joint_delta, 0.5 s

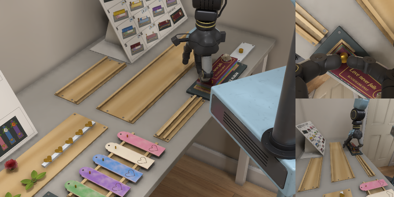R joints -32 31 -24 140 48 15 -20, 474 73 53, 3 -1 -100, 96 -27 3, 8, tips 0 -18 159, 30 95 176, 0 13 161, -30 106 172. Torso joints 517. Camera -551 719 853, 73 -33 -60, -41 -91 -1

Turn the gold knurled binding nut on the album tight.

R640478646501293466148508t500497500i500513494m500505500r500508495
